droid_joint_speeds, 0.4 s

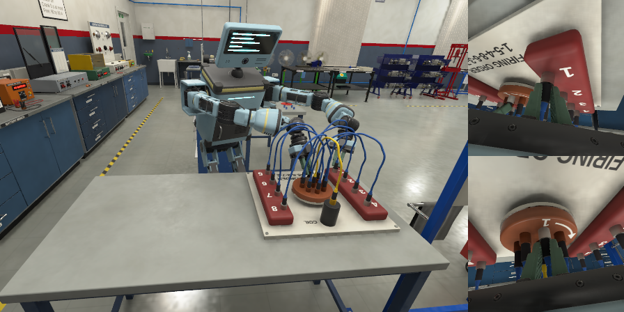R joints 112 -5 -99 53 60 -66 69, 701 41 106, 61 -2 -79, 3 100 0, 14. L joints 111 38 -97 63 119 -52 -45, 690 228 98, 33 -53 -78, 85 53 -1, 15. Torso joints 439. Base. Camera 1332 -667 604, -79 42 -44, 46 89 3

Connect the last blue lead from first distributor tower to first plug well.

[-0.01, 0.00, 0.00, -0.01, 0.00, 0.01, -0.01, 0.78, -0.01, -0.01, 0.00, -0.01, 0.00, 0.00, -0.01, 0.73, 0.000, 0.000, 0.000, 0.000]
